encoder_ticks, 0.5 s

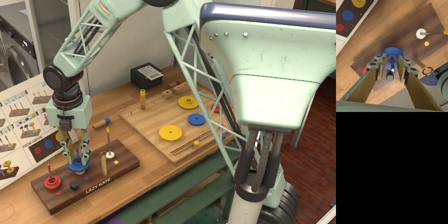R joints -23 26 116 0 38 67, 624 253 110, -1 0 -100, -70 -72 1, 33. Torso joints 22. Base. Camera -236 603 1012, 59 -52 -62, -64 -77 4
1785,2344,3372,2047,2480,2816,33,22,0,0,2048

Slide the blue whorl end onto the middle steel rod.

1786,2368,3391,2048,2433,2814,0,22,0,0,2048
